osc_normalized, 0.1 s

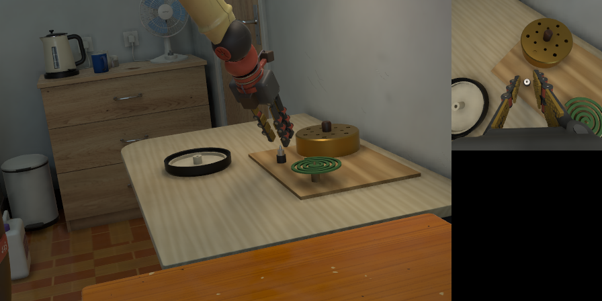R 731 415 79, 35 42 -84, 77 -64 0, 31. Camera 505 -918 417, 7 96 -26, 99 -11 -11

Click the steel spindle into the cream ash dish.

[0.002, 0.003, -0.051, 0.000, 0.000, 0.000, 0.53]
